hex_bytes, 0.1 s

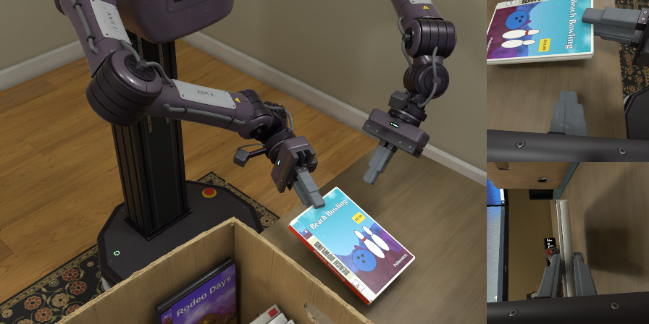R 132 734 762, 40 26 -88, -19 96 20, 13. L 243 728 832, -47 74 -48, -71 0 70, 0. Camera 828, 0 64 77, 100 0 0

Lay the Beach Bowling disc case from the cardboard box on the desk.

80081E80B800800800FFF800800800800800800FFF
